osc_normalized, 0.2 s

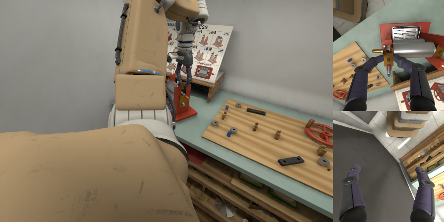R 347 -216 298, 0 0 -100, 0 100 0, 126, tips 0 -74 146, 0 74 147. L 224 677 183, 1 -2 -100, -32 95 -2, 17, tips 0 17 146, 0 -16 146. Base. Head 80 36. Camera 46 89 479, 14 79 -59, 99 -17 0

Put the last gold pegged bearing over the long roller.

[0.000, 0.000, 0.000, 0.000, 0.000, 0.000, -1.00, 0.000, 0.000, 0.000, 0.000, 0.000, 0.000, 0.000, 0.003, -0.031, 0.000, 0.000, 0.000, 0.97, 0.000, 0.000, 0.000, 0.000, 0.000, 0.000, 0.000, 0.000, 0.000, 0.000, 0.000]
